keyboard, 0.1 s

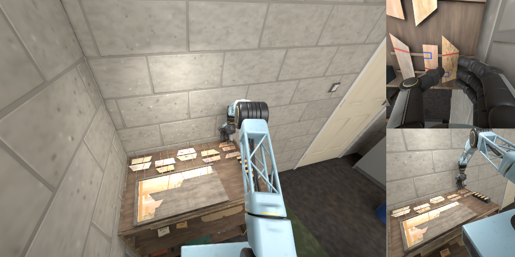R 287 822 901, 0 100 0, -25 0 97, 27, tips 0 -26 176, 30 24 178, 0 24 178, -30 24 178. Base. Camera 885, 0 61 79, 100 0 0

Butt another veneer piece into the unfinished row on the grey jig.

> f6
